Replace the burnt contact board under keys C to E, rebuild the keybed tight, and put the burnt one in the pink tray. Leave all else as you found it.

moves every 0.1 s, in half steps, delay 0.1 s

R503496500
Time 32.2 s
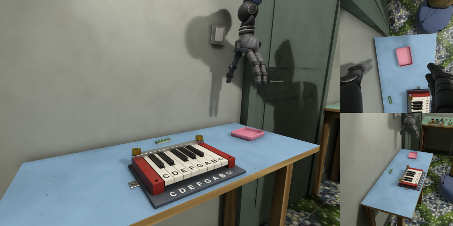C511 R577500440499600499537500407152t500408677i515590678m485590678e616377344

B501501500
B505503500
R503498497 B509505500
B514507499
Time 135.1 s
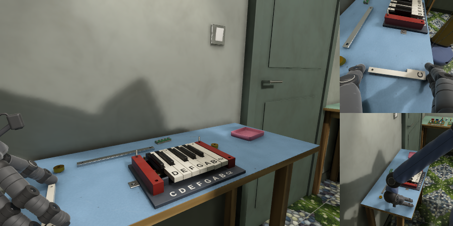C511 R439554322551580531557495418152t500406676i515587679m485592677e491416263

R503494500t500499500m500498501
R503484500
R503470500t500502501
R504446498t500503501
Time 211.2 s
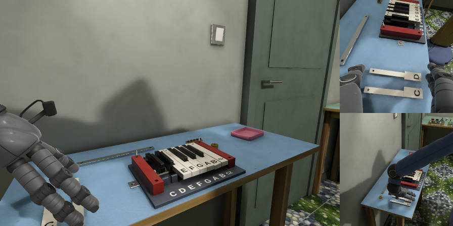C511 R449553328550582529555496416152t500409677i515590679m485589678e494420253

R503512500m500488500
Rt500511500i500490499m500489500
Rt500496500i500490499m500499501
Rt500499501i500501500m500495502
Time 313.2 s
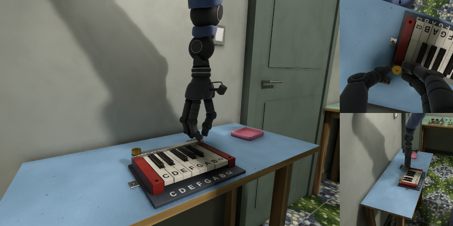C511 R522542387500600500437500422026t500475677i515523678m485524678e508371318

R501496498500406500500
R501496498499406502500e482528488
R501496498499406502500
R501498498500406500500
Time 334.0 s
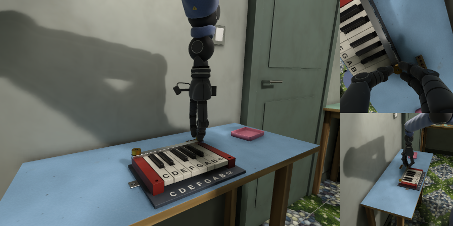C511 R521543386499600499500501600015t500481677i515515676m485521679e491404297

Rt500491500i500512501m500506499
Rt500494500i500512501m500504499
Ri500507501m500502499
R501492498i500501501
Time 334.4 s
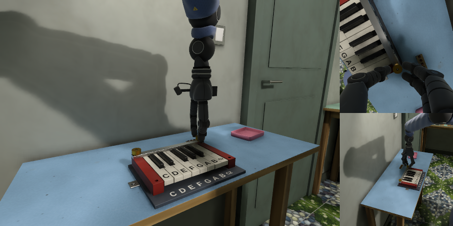C511 R522543386499600499500501600032t500473677i515528678m485526678e491404297

R501482498
R503470500500504500500t500505500i500496500m500495500
R503466503500518500500i500495500
R501468508502534501500t500505500i500494500m500495500e510472510
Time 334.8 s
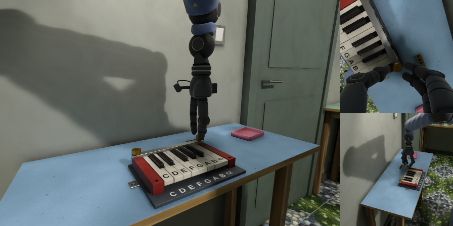C511 R522538387499600499506501600026t500476677i515525678m485523678e492400297

R499480517502560501500t500504500i500495500m500495500e509474520
R499492523500584500500t500501500i500498500m500499500e508480532
R500498526500594500500t500505499i500497499m500496499e508482535
R500498526500596500500t500501500i500497500m500498500e508482535
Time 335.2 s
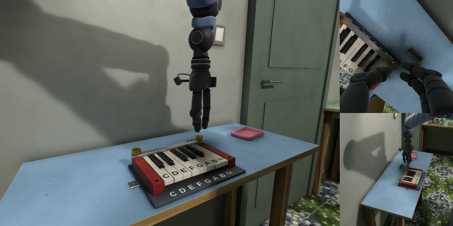C511 R521536392499600500560501580018t500479677i515521678m485520678e494394302

R498496524502594501500t500506498i500495499m500495499e509482533
R498496524503596500500t500499500i500499500m500499500e511480534
R498496524501596498500e512480539
R500496526502596501500e514480540
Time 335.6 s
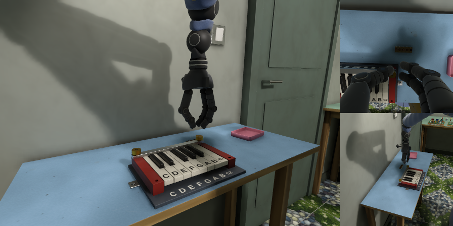C511 R520536397500600500598500520013t500482676i515518678m485517678e497388309

R500496526502594501500e516480541
R498496524502596501500e517478542
R498496524500596500500e517480545
R498498524500592500500e517482545
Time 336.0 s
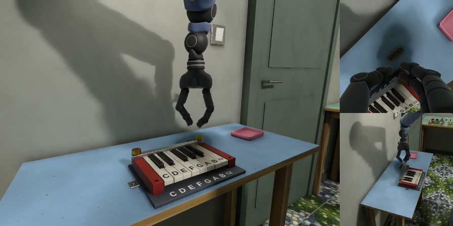C511 R519536402499600500590501457015t500480676i515518678m485517678e502382318

R498502524502590501500e519484546
R502518517503566500500e510502542
R502536510501538498500e498522537
R502540504500518500500e492534529
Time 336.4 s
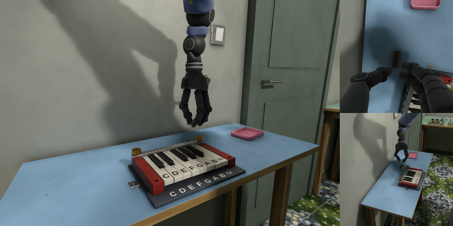C511 R519539407500600500553500415015t500480676i515518678m485517678e504380326

R502532501e491532521
R501516498
R504502498
hold
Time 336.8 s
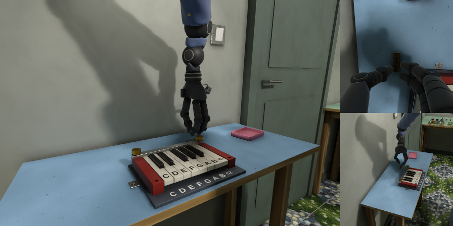C511 R518546408500600500549500413015t500480676i515518678m485517678e503384328

hold
R501506498
R501516498
R503524500
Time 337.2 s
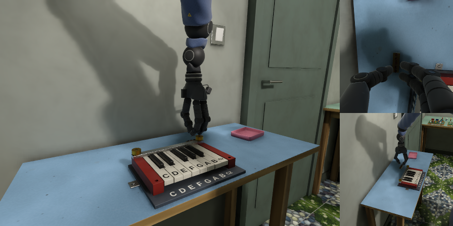C511 R519547407500600500549500413015t500480676i515518678m485517678e502385329

R503526500
R501518498
R503510497
hold
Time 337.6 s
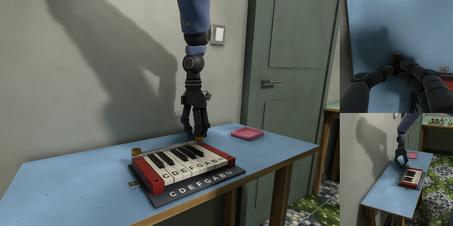C511 R518553408500600500549500413015t500480676i515518678m485517678e501389330

hold
R503498500t500503500i500496500m500497500
R503498500t500504500m500496500
Ri500496500
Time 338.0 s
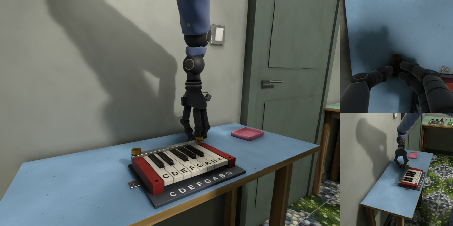C511 R519553407500600500549500413013t500482676i515517678m485516678e501389331

Rt500504500i500495500m500496500
Rt500504500m500496500
Ri500495500m500496500
Rt500504500i500495500m500496500
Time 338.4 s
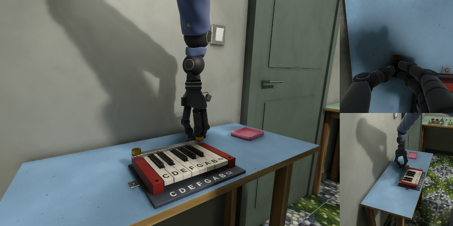C511 R519553407500600500549500413002t500487676i515511678m485511678e501389331

Rt500504500i500495500m500496500
Rt500502499i500498499m500498499
Rt500507496i500494497m500494497
Rt500513494i500490495m500490495
Rt500514493i500489495m500489495
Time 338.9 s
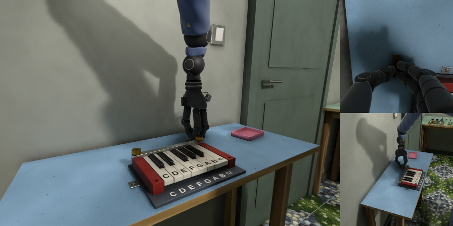C511 R519553407500600500549500413000t500488676i515510678m485510678e501389331

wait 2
R501488498
R501474498
R503458497
R504446498
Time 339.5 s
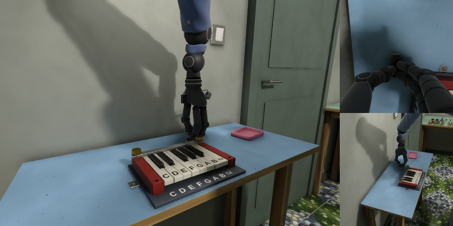C511 R519548407500600500549500413000t500488676i515510678m485510678e502386329

R513452503e511474499
R531466507e511484512
R560482515500496500500e509500528
R585492523500494500500e507510545
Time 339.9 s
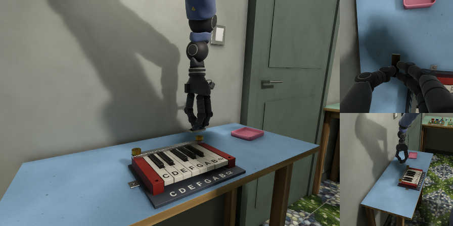C511 R526541409500600500550500413000t500488676i515510678m485510678e505381329

R604496528500494500500e510516560
R617496531500494500500e516520569
R624498531500494500500e521522579
R624496531500494500500e524524581
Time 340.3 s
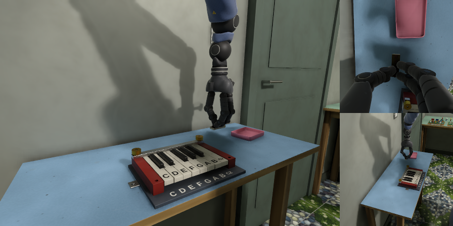C511 R553541417499600500554501416000t500488676i515510678m485510678e509383343

R620496530500494500500e526528583
R611496528500494500500e528526580
R591496525501494498500e527522566
R564498516501496498500
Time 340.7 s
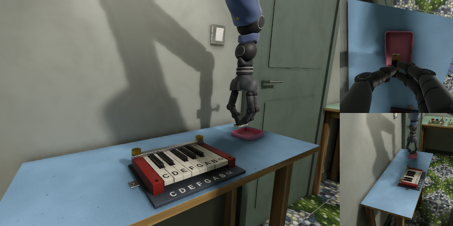C511 R575541424499600500558501419000t500488676i515510678m485510678e514388359

R538506508
R517512501
hold
hold
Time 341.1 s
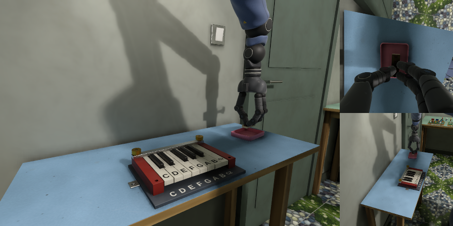C511 R578543424500600501558501419000t500488676i515510678m485510678e516390364

R501498498
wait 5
R501496498
hold
hold
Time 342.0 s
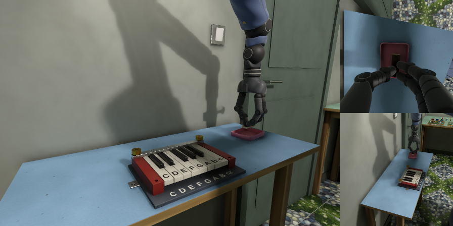C511 R578543424500600501558501419000t500488676i515510678m485510678e516390363

hold
R503506505500496500500
R502516510499494502500
R502528507
R503534503
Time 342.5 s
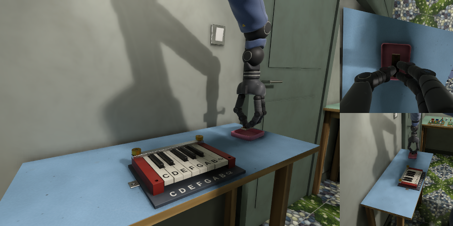C511 R578548426499600500560500420000t500488676i515510678m485510678e517393367

R503526500
R503516497
Rt500508496i500494497m500494497
R503498500t500498499i500504499m500504499
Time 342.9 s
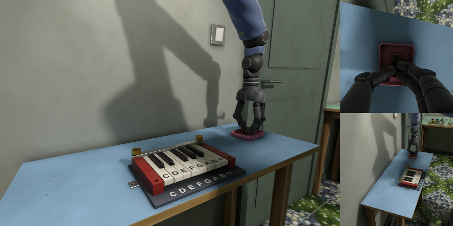C511 R578552426499600500560500420000t500488676i515510678m485510678e517395369

Rt500490501i500511500m500511500
Rt500488501i500512500m500512500
Rt500490501m500509501
Rt500496500i500504500
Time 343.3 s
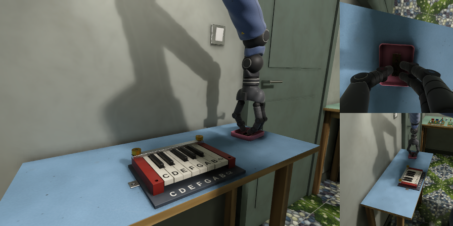C511 R578552426499600500560501420021t500477677i515521678m485521678e517395369

R501494498
R501484498
R503472497
R503448497
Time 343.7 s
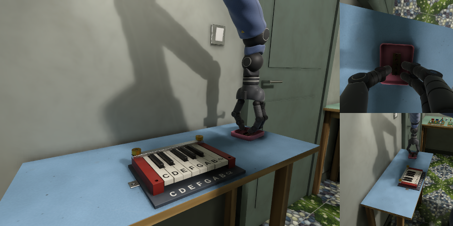C511 R578547426499600500560501420023t500477676i515522678m485522678e517393367

R503424497t500496500i500504500m500505500
R505412491t500487500i500513500m500513500
R510408482t500479500i500521500m500521500
R516408471t500474500i500526500m500526500
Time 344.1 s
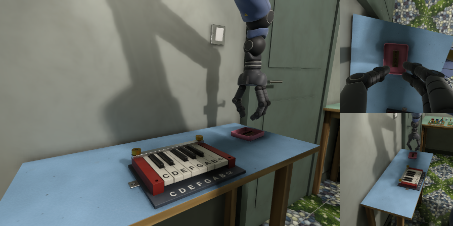C511 R579528423499600501560501420052t500462677i515536678m485536678e515384358

R518410463t500473500i500528500m500528500e501452454
R518418458t500472500i500528500m500528500
R519428461t500476500i500528500m500528500
R516448471t500473500i500523500m500528499
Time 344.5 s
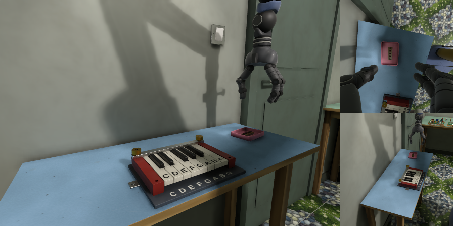C511 R582513416499600501560501420110t500433677i515565679m485565679e515374347

R511468483t500478500i500524499m500521500
R506486492t500485500
Ri500511499m500508499
Rt500494499
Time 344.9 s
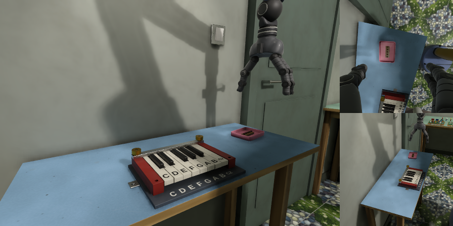C511 R583509414500600500560500420152t500411677i515590678m485588678e515372344

Rt500497499
Rm500502500
hold
hold
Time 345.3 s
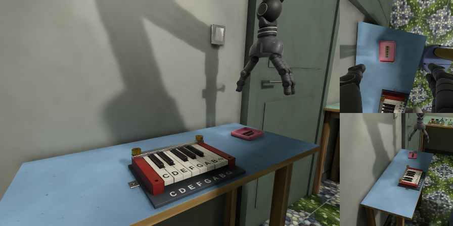C511 R583509414500600500560500420152t500409676i515591678m485591678e515372344

R504496498
hold
hold
hold
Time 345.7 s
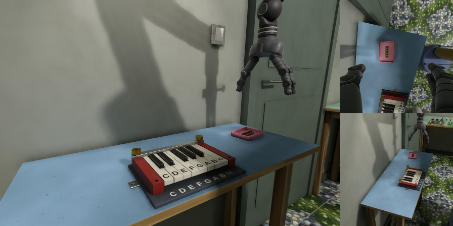C511 R584509414500600500560500420152t500408676i515591678m485591678e515372344

hold
hold
hold
hold
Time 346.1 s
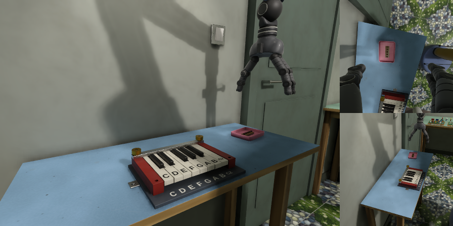C511 R584509414500600500560500420152t500408676i515591678m485591678e515372344

done
